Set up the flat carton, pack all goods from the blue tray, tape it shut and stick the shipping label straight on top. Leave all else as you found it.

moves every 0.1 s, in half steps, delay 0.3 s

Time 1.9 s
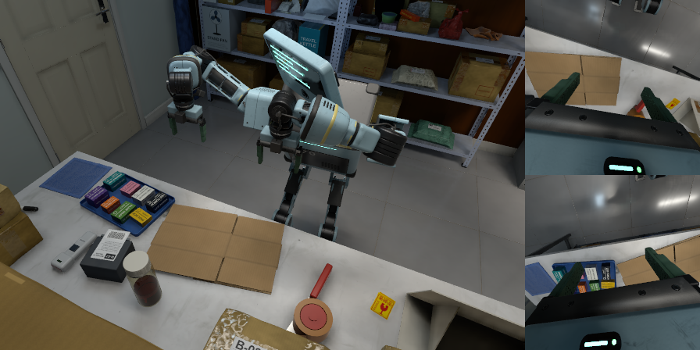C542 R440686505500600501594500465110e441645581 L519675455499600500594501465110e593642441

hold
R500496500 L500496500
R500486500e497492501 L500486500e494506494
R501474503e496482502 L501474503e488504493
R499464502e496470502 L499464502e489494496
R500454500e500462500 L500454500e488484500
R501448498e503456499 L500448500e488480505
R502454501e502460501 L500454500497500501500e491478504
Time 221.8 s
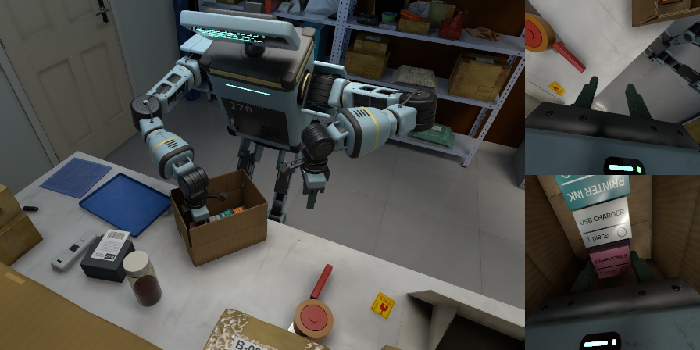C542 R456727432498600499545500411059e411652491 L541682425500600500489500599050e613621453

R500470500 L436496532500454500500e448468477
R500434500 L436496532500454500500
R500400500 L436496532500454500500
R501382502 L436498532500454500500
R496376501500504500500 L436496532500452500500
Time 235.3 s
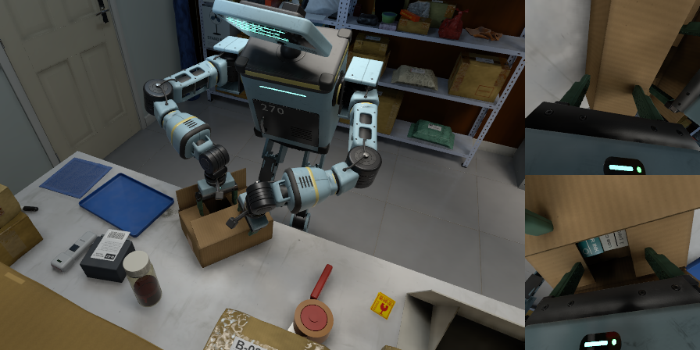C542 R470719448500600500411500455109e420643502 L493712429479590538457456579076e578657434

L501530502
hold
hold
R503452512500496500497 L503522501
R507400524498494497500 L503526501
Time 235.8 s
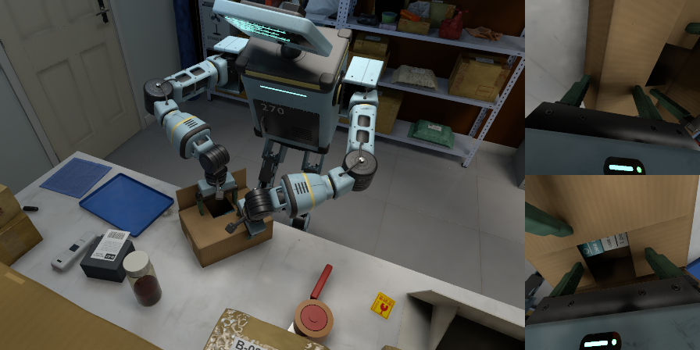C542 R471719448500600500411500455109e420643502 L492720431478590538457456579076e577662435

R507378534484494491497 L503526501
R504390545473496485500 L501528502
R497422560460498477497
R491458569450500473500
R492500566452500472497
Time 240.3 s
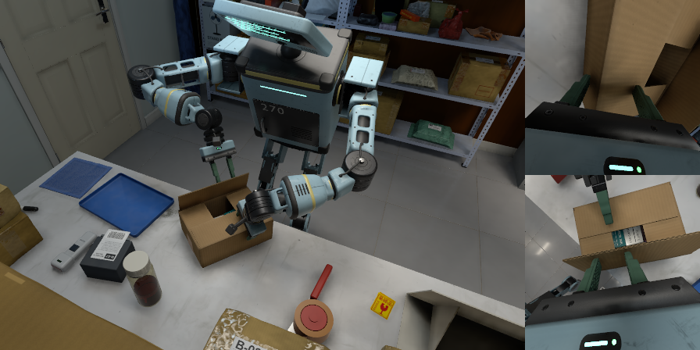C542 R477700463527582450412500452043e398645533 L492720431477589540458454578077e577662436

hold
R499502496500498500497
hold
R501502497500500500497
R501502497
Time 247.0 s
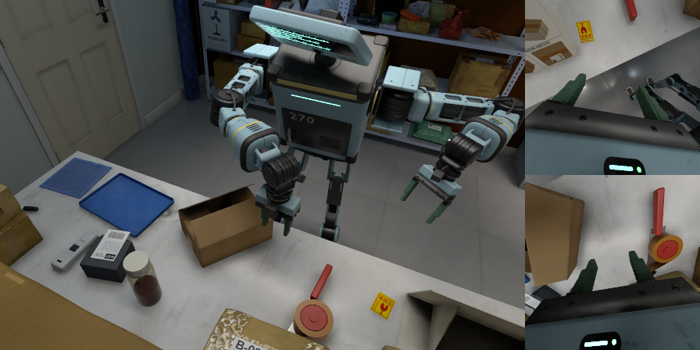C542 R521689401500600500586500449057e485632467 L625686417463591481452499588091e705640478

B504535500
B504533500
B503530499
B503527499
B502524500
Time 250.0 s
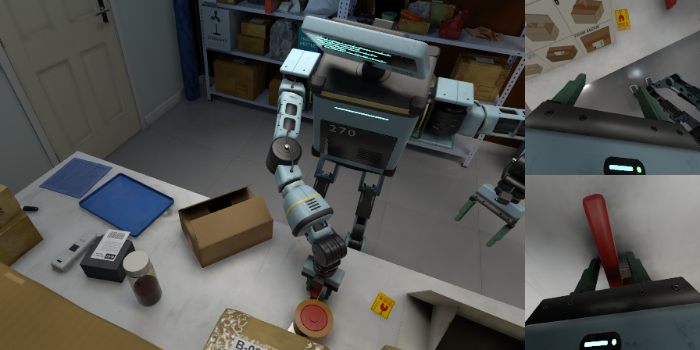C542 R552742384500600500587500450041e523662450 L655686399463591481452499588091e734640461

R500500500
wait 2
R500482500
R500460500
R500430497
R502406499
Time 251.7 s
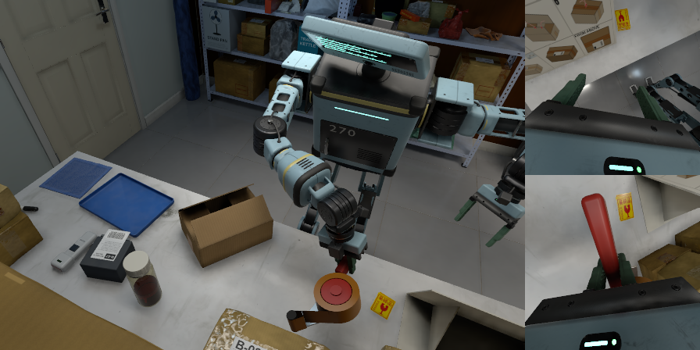C542 R567696375532593484573465441021e511643451 L655686399463591481452499588091e734640461

R531386488494522431500
R514384492495522430500
R492382496496522432500
R474384498496522432500
R454386500499522432500
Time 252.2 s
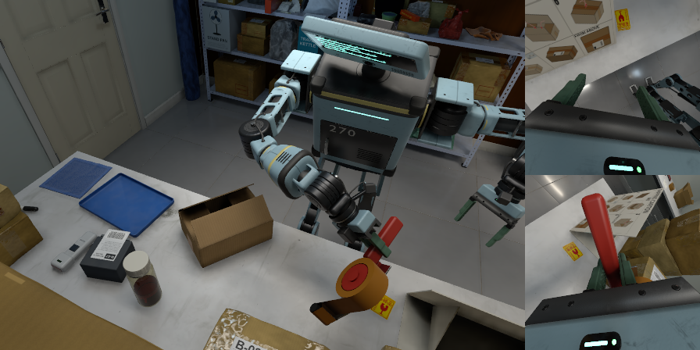C542 R582669370574557465524428434021e502649455 L655686399463591481452499588091e734640461

R439392503500522434500
R419398506501522436500
R402408507503522437500
R386426508506524442500
R378444510509526450500
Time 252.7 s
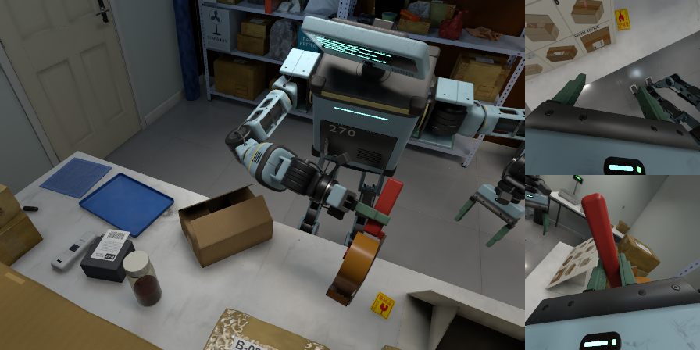C542 R571635370584500445458435436021e490662465 L655686399463591481452499588091e734640461

R370466510510526459500
R366484508514528468500
R365506509517530476500
R364516512517530486500
R365532513516532491500
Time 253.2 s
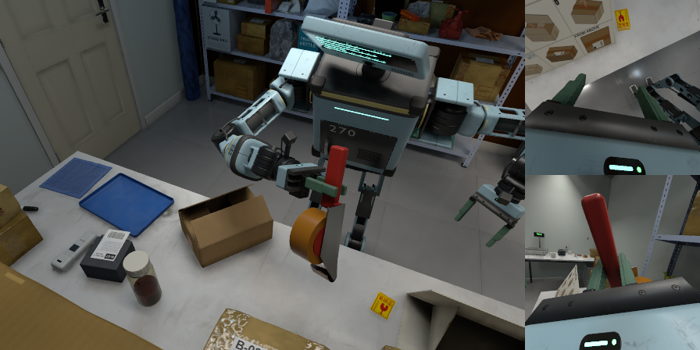C542 R538621372560471426421470447021e475664480 L655686399463591481452499588091e734640461

R365538513515532494500
R368546517515534497500e463448570
R369548518514534500500
R370548523510536500500
R376544525507534500500
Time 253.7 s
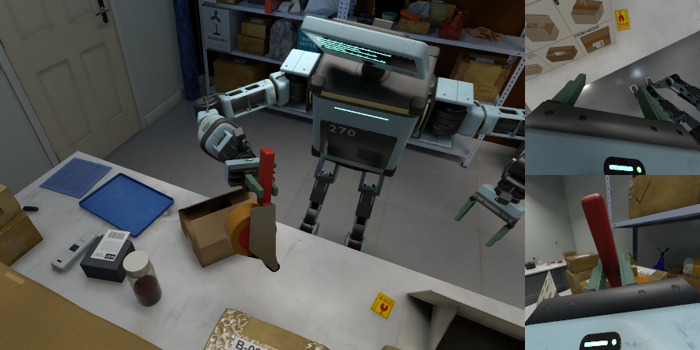C542 R506627374536478409407487466021e461650496 L655686399463591481452499588091e734640461

R404538520506526501500
R438522512503518500500
R472510505
R492502503500502500500
hold
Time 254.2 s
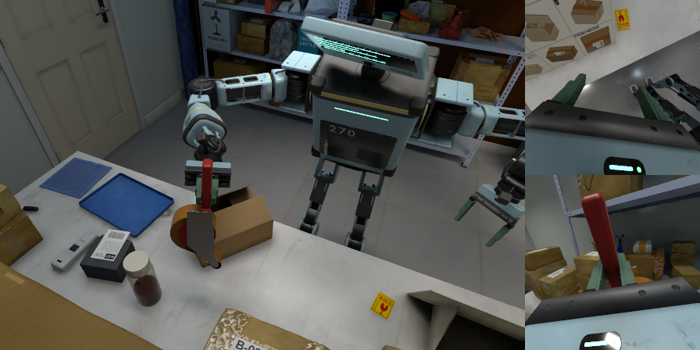C542 R473640380507487401401489495021e456644511 L655686399463591481452499588091e734640461

hold
hold
hold
R503496498
hold
hold
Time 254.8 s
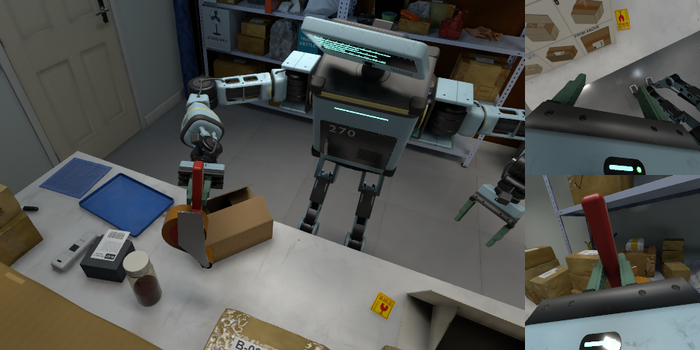C542 R469641381503488401401490498021e456644512 L655686399463591481452499588091e734640461

R501498502
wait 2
B500499500
B498496501
B497493503
B495489506
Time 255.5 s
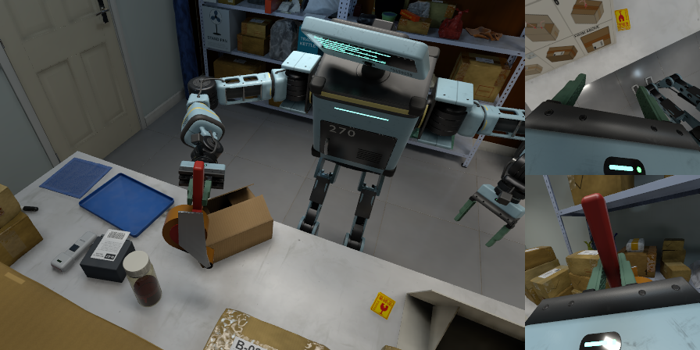C542 R470641381503488401401490498021e456644512 L655686399463591481452499588091e734640461

B493485507
B492481508
B491478510
B489475511
B487472513
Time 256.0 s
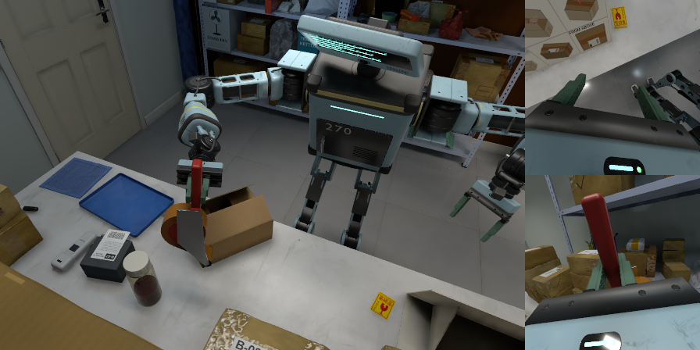C542 R468641383505488401401490496021e452644513 L653686405463591480451499587091e732640466

B486470514
B486468515
B485466515
B484464516
B484462517
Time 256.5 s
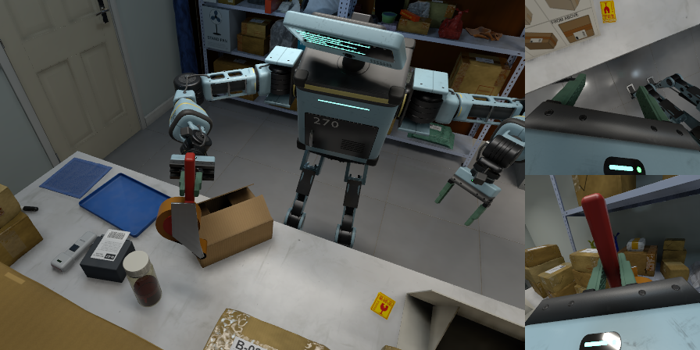C542 R464641389510488401401490492021e442644518 L648686419464591478447499585091e723640483

B484461518
B483461518
B483461518
B483461518
B483461518
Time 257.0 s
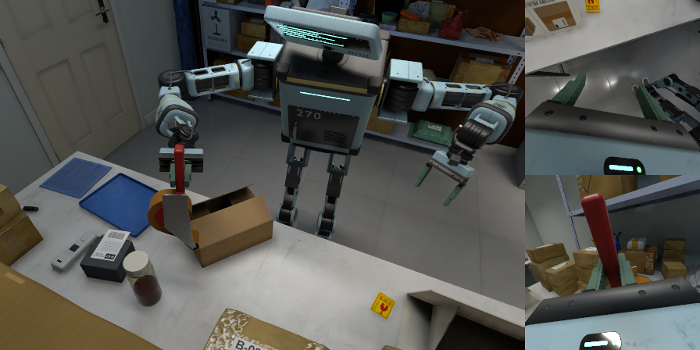C542 R457641396516488402402490485021e428644523 L638686438466591476441499581091e710640506

B483462517
B484463516
B485465516
B486467515
B486469514
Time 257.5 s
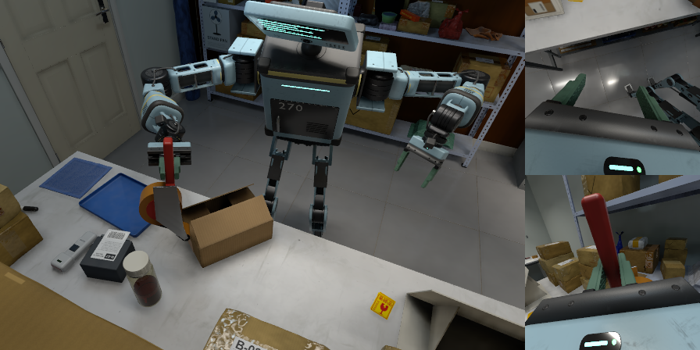C542 R449641403522488403403490479021e412644528 L628686457468591474436499577091e695640530

B487472513
B489475512
B491478510
B492481508
B493485507
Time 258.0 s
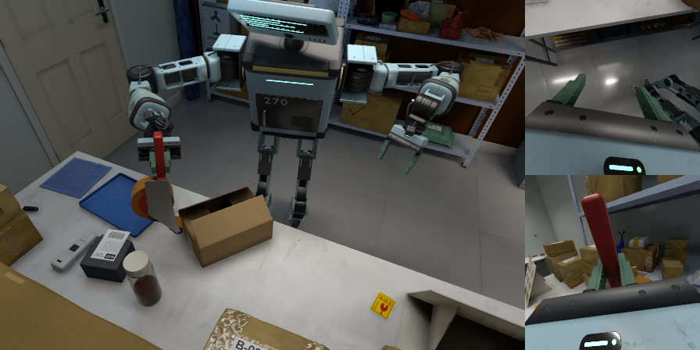C542 R443641409527488405404490474021e399644532 L618686472469591472432499574091e681640549

B495489505
B496493503
B498496502
hold
hold
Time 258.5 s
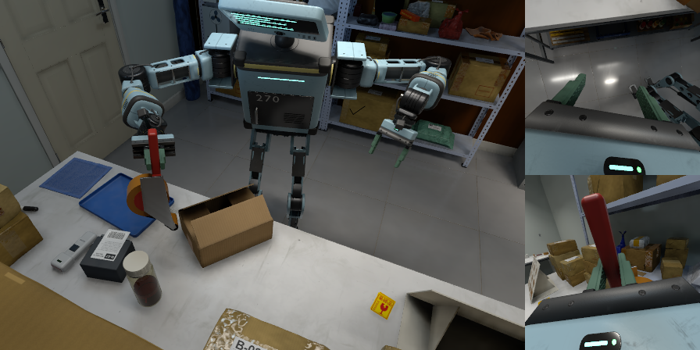C542 R439641411530488405405490471021e391644533 L613686479470591471430499572091e673640559

hold
hold
hold
R498506501500498500500 L468498492
R498516501502496499500 L433496483500502500500
R495526498506494498500 L400494475500504500500
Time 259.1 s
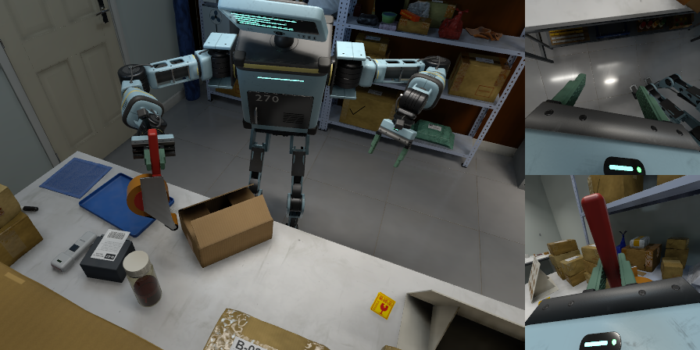C542 R440641411530488405405490471021e391644533 L613686479470591471430499572091e672640560

R495528498506494498500 L382492471500506500500
R496528499506492498500 L372492468
R496528501506492498500 L372494468498504501500
R496530501506492498500 L372494468498506501500e431502355
R498530501506492498500 L373496470500506500500e419498363
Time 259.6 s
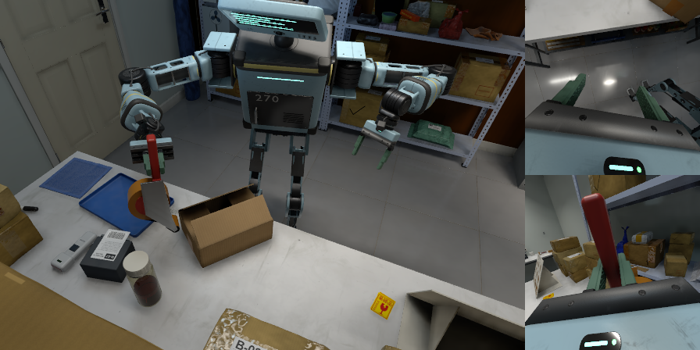C542 R439646411533491406406492467021e391648534 L594685474469591472432499573091e670641539

R496530499506492498500 L372496468500506500500e407500373
R494528500506494498500 L372500468501506502500e398502389
R496530501506494498500 L371500469499506503500e395500403
R496526501505494496500 L371502471498508501500e386500415
R496532501505492496500 L373506470498508501500e382504429
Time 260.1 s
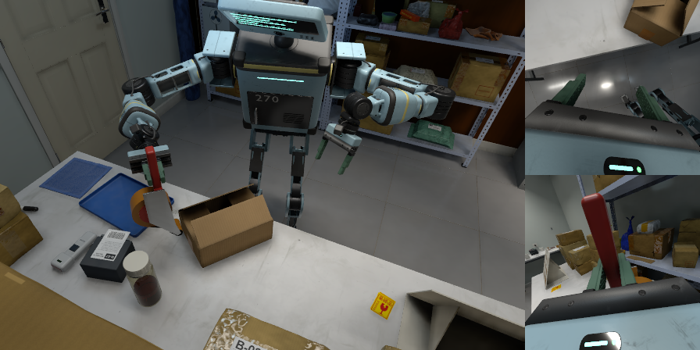C542 R438655411540496409409497460021e392658534 L560684466468591474435500576091e651642501

R496524499503494497500 L372508468498508501500e382504441
R498528501504494499500 L372518468498510501500e380508453
R501526502504496499500 L378528470498512501500e386514465
R501524502502498499500 L392542474499514503500
R501522502500498500500 L412560480499514503492
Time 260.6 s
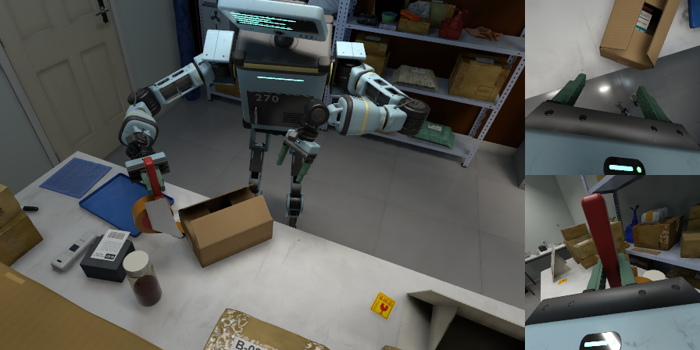C542 R436663411546499411411502454021e395668535 L525685457466591476441500580091e620643479

R503524501 L442574484498512501500
R504520501502498499500 L467578490498508501491
R503520501 L488574496499504503491
R503522503 L498566501
R503522503 L503556501500500500491
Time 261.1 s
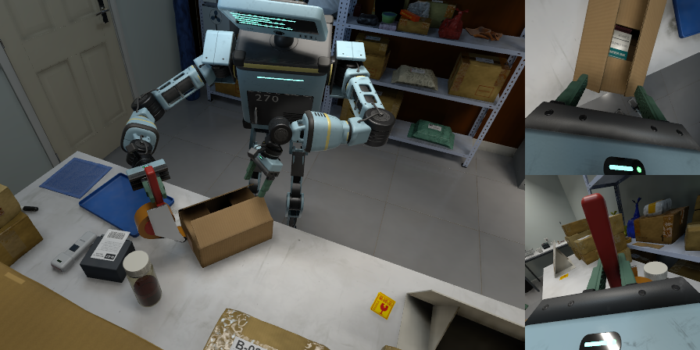C542 R436670411548501412412504452021e397674535 L499698451464591479450500587083e595650473

R503520501 L503550501
R503516501 L502536499501500497492
R503510501 L504528499
R508504504 L504516499500500500500
R515500507
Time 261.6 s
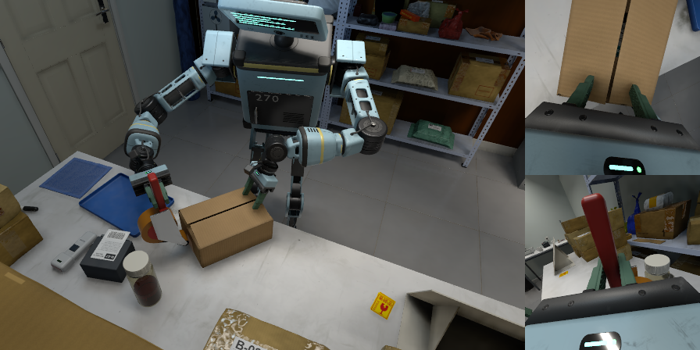C542 R437676412549502413413504451021e399678536 L496712451462590479451500587064e594658475

R520500510
R518498511
R520498510
R522500509
R517500507
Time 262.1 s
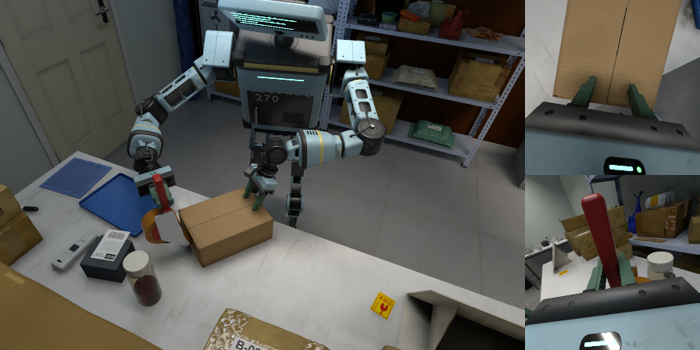C542 R439678413548501412412503452021e398679537 L496715451462590479452500587057e593659475

hold
hold
R507490502
R507480502
R506474500
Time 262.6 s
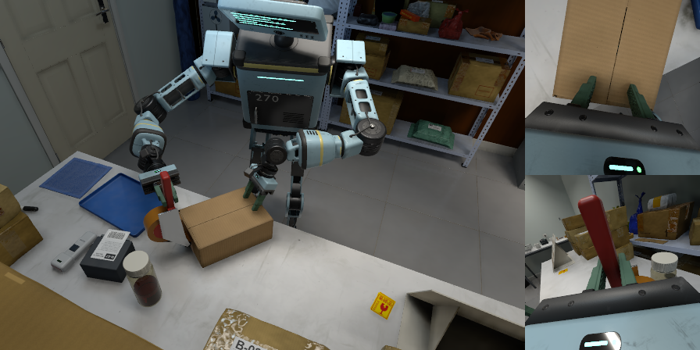C542 R442677415548501412412500452022e397678538 L496715451462590479452500587057e593659475

R506476500
R507474502
R507474502
R509474501504498492500
R511472502502498493500
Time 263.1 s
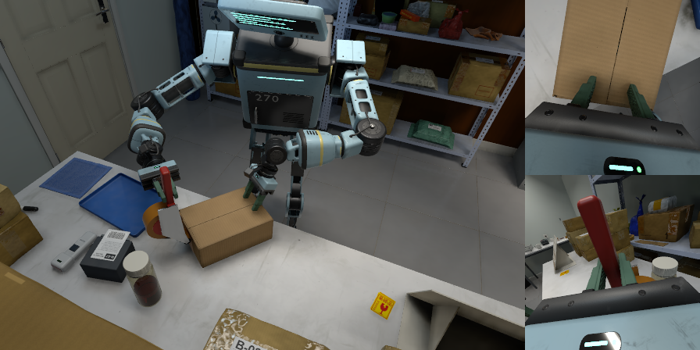C542 R443672415548501412412500452022e396673537 L496715451462590479452500587057e593659475

R513472506502500495500
R515476507501500497500
R520480510501498497500
R523490511501498502500
R525494510499500503500
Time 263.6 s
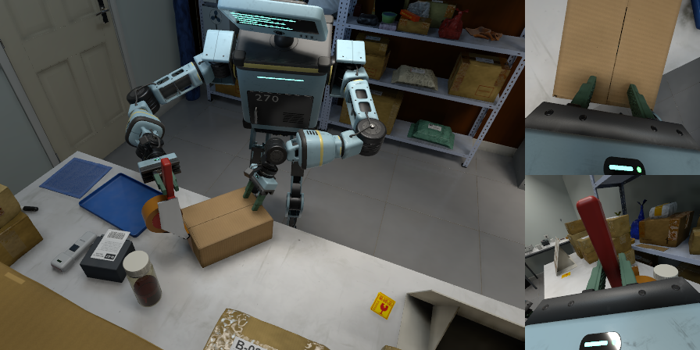C542 R445665416548501412412499452023e393667537 L496715451462590479452500587057e593659475

R525498510500500500500
R517502507
R508506504503498497500
R500504500500500500500
hold
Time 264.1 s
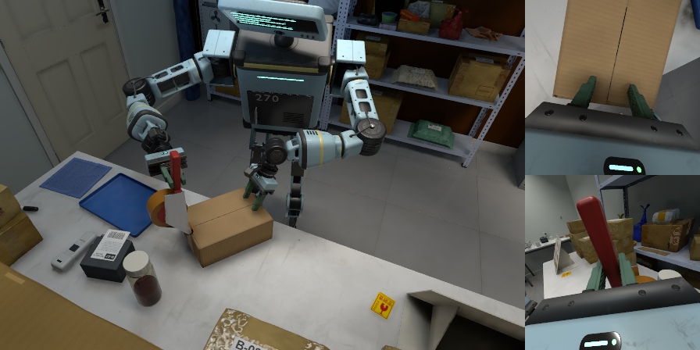C542 R450663419549501413413496451021e391658536 L496715451462590479452500587056e593660475

R499504498
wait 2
R499502498
hold
R502500499
R518500509498500505500
R534500518496500508500
R542502524498500505500
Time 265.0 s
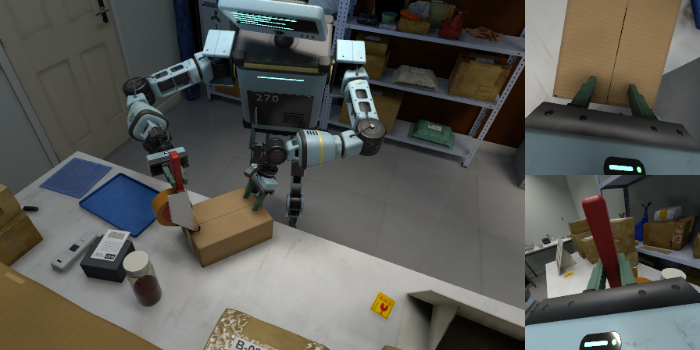C542 R450663419549501413413496451021e391658536 L496715451462590479452500587056e593660475

R544502523498500505500
R544504523496500508500
R544504523496500508500
R544504523498500505500
R544504523498500505500
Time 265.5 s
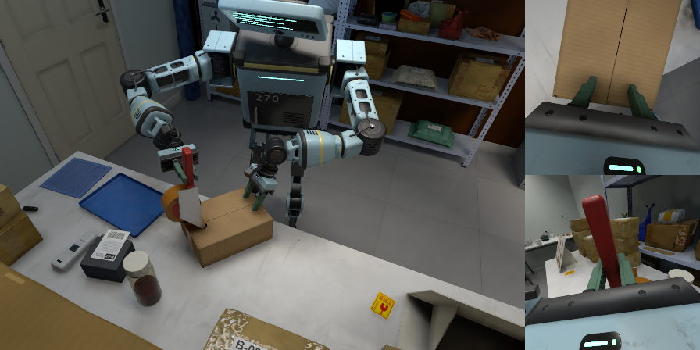C542 R459662424549501413413491451021e390650535 L496715451462590479452500587056e593660475

R544506523498500505500
R544506523498498505500
R546506522498498505500
R543506521498500505500
R528506514
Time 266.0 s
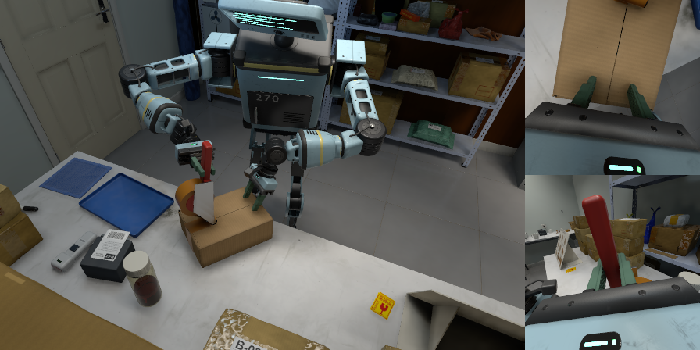C542 R470662430548501412414483453021e391644532 L496715451462590479452500587056e593660475

hold
hold
hold
L508488497504498499494
L511468494506496498493
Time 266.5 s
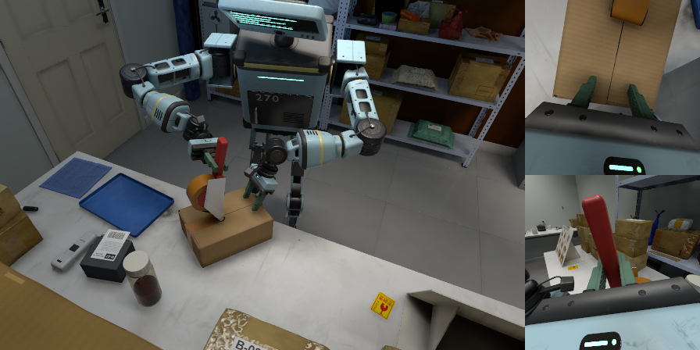C542 R478662435548501412414479453021e393642529 L496715451462590479452500587056e593660475

L512468492513488500500
R502506499 L514486493520480504500e510490499
L516498490523474505500
L516502490523474505500
L514504493525474506500
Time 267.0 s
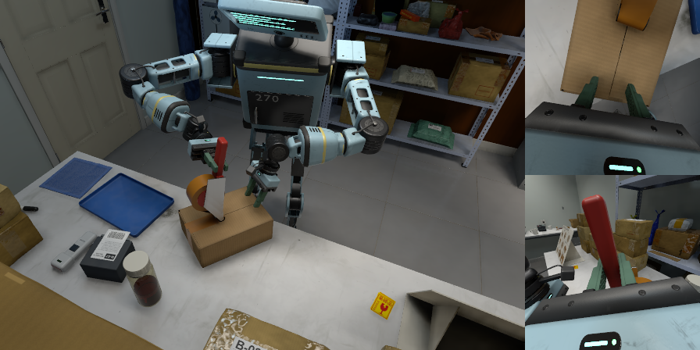C542 R478662434548501412414479453021e393642529 L498710450464592483446494584049e594657474

L516504492525474506497
L516502492525474506500
L514502493523474507500
L514502493523474505500
L514502491523474505500
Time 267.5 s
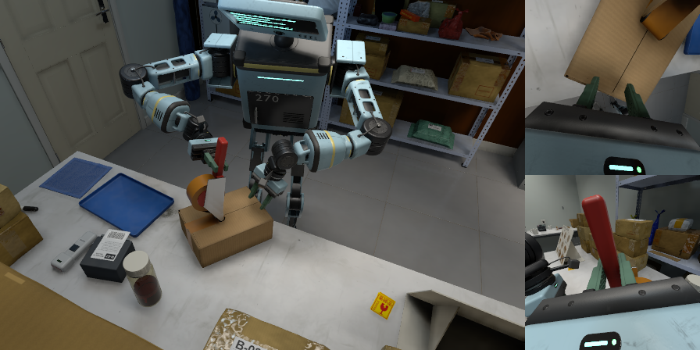C542 R478662434548501412414479453021e393642529 L503710448461592495429474565046e597659475

L514502491525474506500
L514504493525474506497
L514502493525474504500
L514502491523474505500
L514502491523472507500
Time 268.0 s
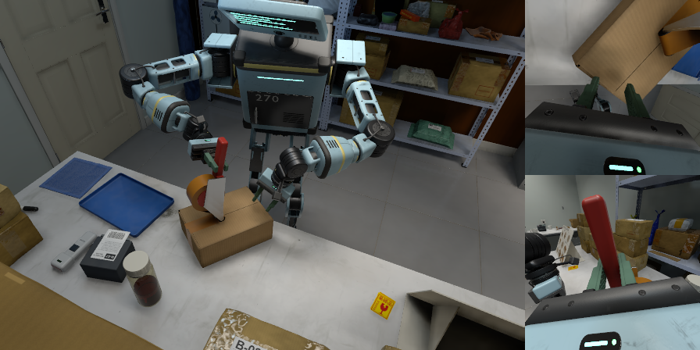C542 R478662434548501412414479453021e393642529 L506711446456590506418457538045e600662476

L514502491523472507500
L514500491525474504500
L514500491525474504500
L514502491523474507500
L514502491523474507497
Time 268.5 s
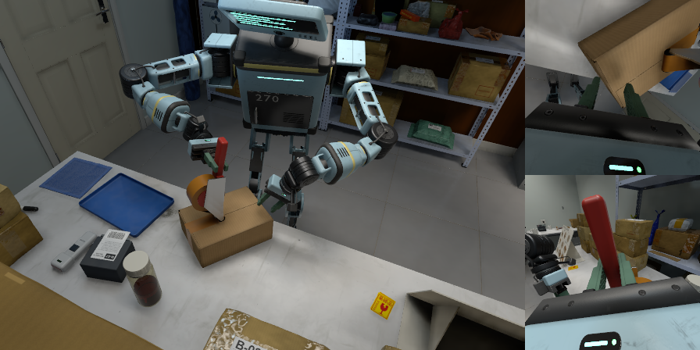C542 R478662434548501412414479453021e393642529 L510711444449585513415448506043e604665477

L513500489525474506497
L513502489525474506500
L513502489523474505500
L511500490523474505500
L508504493521476505500
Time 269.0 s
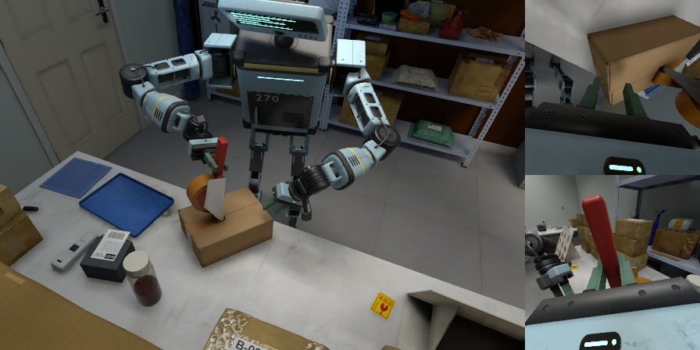C542 R478662434548501412414479453021e393642529 L514711441441578519420446474040e607668479

L504510494518480504500
L493518498512488504500
L480528503507494502500
L471536508
L473534507
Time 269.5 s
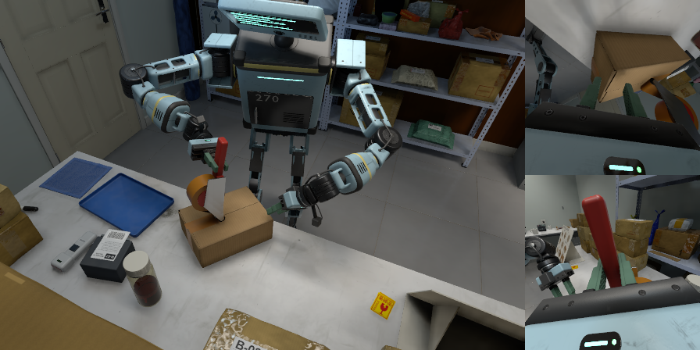C542 R478662435548501412414479453021e393642529 L516712439433572520431450448040e610671481

L483522506
hold
hold
hold
R520508510501498502500
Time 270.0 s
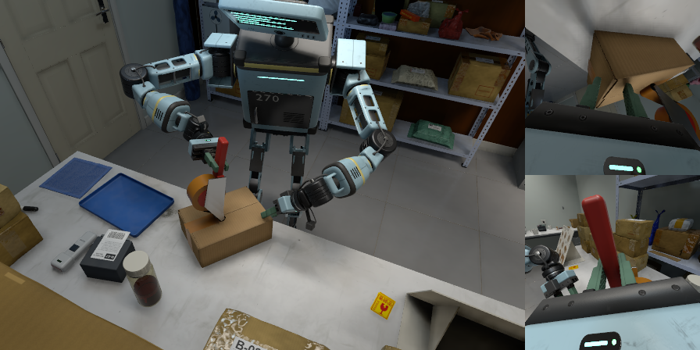C542 R478662435548501412414479453021e393642529 L511717440431570519433449446041e606674481

R543508521
R553508526501500502500
R553508526501500502500
R554508528499498503500
R554508528501498502500
R554510528501500502500e528500465
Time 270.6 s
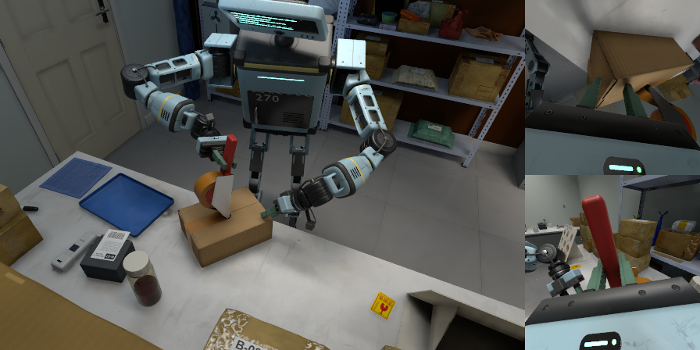C542 R485662439548501412415476453021e395641526 L511717440431570519433449446041e606674481

R554510528500500500500e533498461
R556510527500498500500
R553510526500498500500
R551508525502498499500
R548508523502500499500
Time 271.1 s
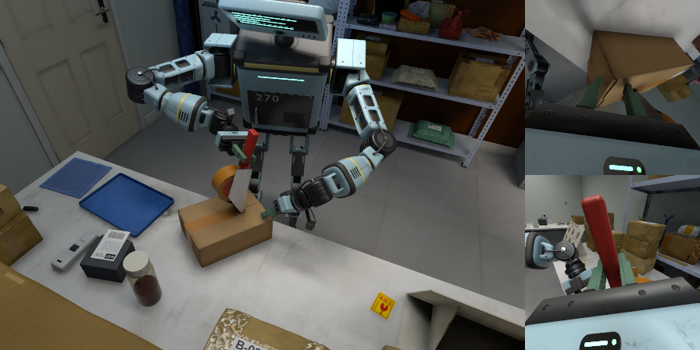C542 R499663447548501412416470454021e402640517 L511717440431570519433449446041e606674481

R546508522502500499500
R541508520502498499500
R536508517500498500500
R536508517501500502500
R533510516499500503500
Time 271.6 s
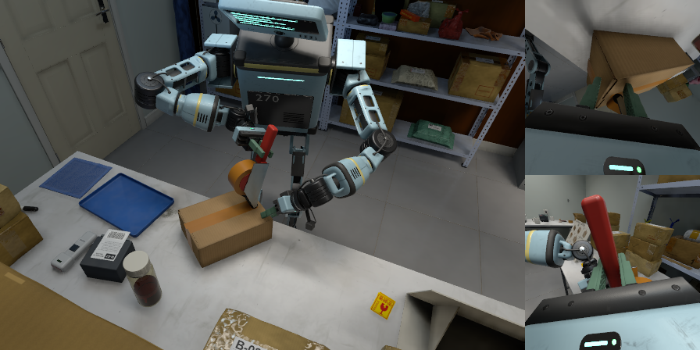C542 R512663454548501412418466455021e412640508 L511717440431570519433449446041e606674481

R531510515498498505500
R528510514498498507500
R530510513498498507500e536502481
R529510511496500508500e538500481
R527504512493500511500e536496481
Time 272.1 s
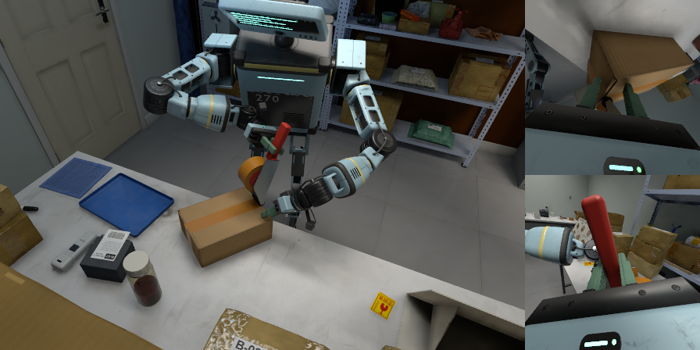C542 R521664458548501412420458456021e420641502 L511717440431570519433449446041e606674481

R526508514492500513500e538500482
R526510514492498513500e539500484
R525510512492498513500
R523510511492500513500
R524512513492500513500
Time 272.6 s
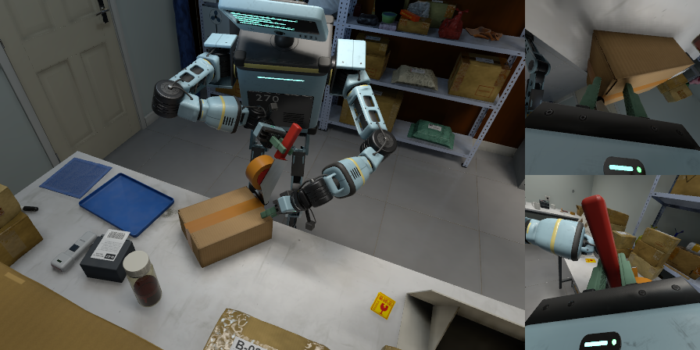C542 R528667463548502412425450457021e430641497 L511717440431570519433449446041e606674481

R525514512492500513500
R525514512491500516500
R523514511493500515500
R520518510492500513500
R516522509492500513500
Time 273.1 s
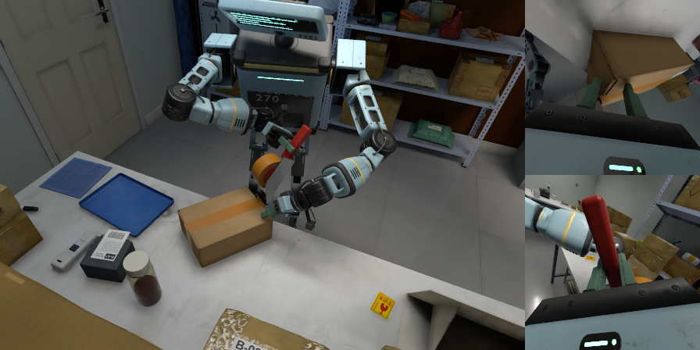C542 R535670466548502412431439461021e439642493 L511717440431570519433449446041e606674481

R516524509492498513500
R513524508492498513500
R508526504494500513500
R502522499494500513500
R489522493495500510500
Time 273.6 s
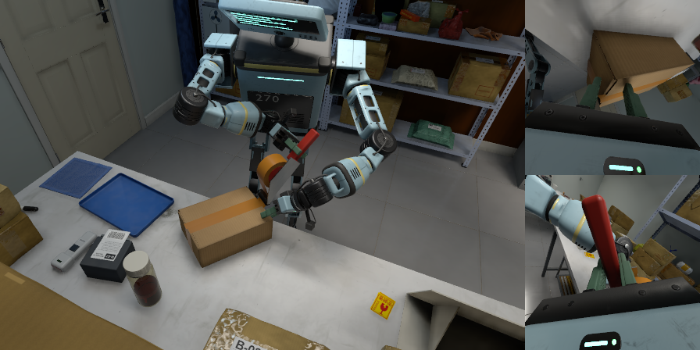C542 R541675470548501413440428465021e448644491 L511717440431570519433449446041e606674481

R482518489496500508500
R482512491
R489504493496502508500 L499518504
hold
hold
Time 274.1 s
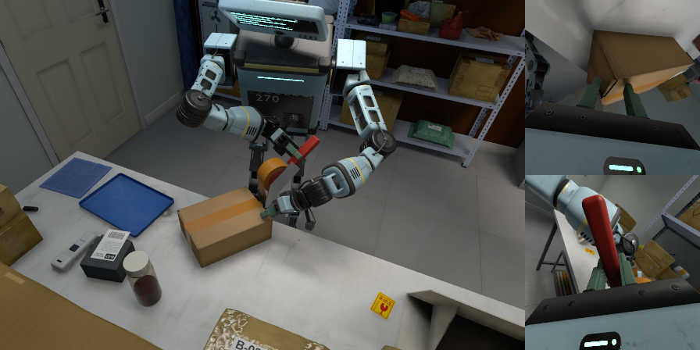C542 R541681470549502413445423467021e450646491 L511717440431570519433449446041e606674481

R494512496
R494522494
R494528494e508510499
R494530494e511512501
R494530496e509516501
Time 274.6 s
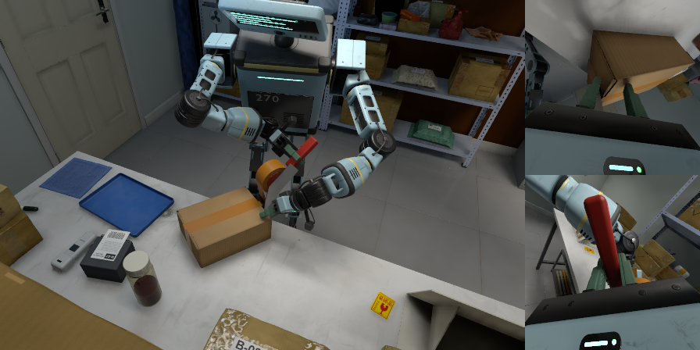C542 R540683470549502413445423467022e449647491 L510717440431570519433449446041e606674481

R494528496e509514501
R494518496e506506500
Re504498499
hold
hold
